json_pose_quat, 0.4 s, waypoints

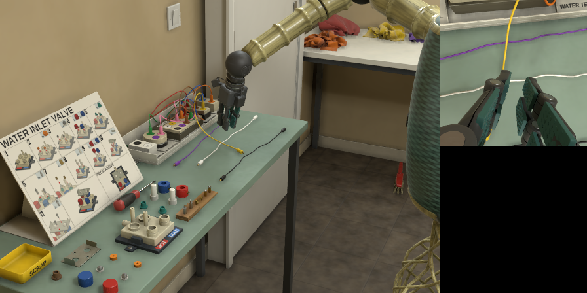R 837 -272 80, 25 -15 -96, -43 -90 3, 20. Base. Camera -23 1583 906, 39 -82 -41, -90 -43 0
{"arm": {"position": [0.837, -0.272, 0.080], "rotation": [0.045, 0.965, -0.218, 0.140], "gripper": 0.020}, "base": [0.000, 0.000, 0.000]}

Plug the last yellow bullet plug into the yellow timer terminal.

{"arm": {"position": [0.805, -0.233, 0.059], "rotation": [0.001, 0.971, -0.240, 0.002]}}
